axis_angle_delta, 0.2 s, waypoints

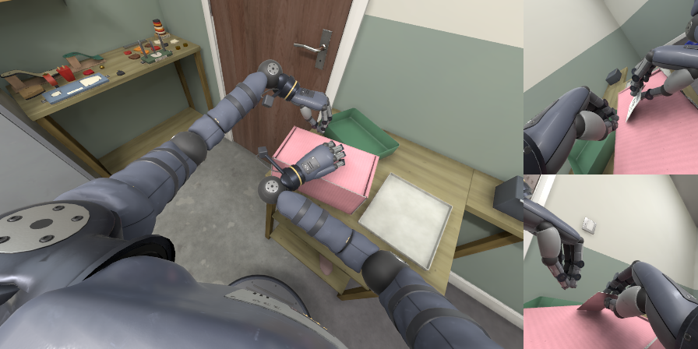R 550 -9 168, 83 -36 -43, 20 -52 83, 1, tips 12 40 124, 21 55 125, 3 57 126, -13 57 122, -28 59 109. L 618 41 179, 3 -42 -91, -5 91 -42, 0, tips 15 -45 124, 22 -55 126, 4 -50 126, -13 -51 122, -28 -53 110. Base. Camera 117 29 584, 53 23 -82, 39 -92 0

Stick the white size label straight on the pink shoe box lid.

right position: 0.0 0.0 0.5; rotation: -0.62 0.15 0.77 5.8; gripper: 0.0; thumb: 0.0 0.1 -0.1; index: 0.0 0.0 -0.1; middle: 0.0 -0.1 0.0; ring: 0.0 0.0 0.0; little: 0.0 -0.1 0.0
left position: 0.0 0.0 -0.1; rotation: -0.12 0.69 0.71 0.2; thumb: 0.0 -0.2 -0.1; index: -0.1 0.3 -0.1; middle: 0.0 0.1 0.0; ring: 0.0 -0.1 0.0; little: 0.0 0.0 0.0
base: 0.0 0.0 0.0
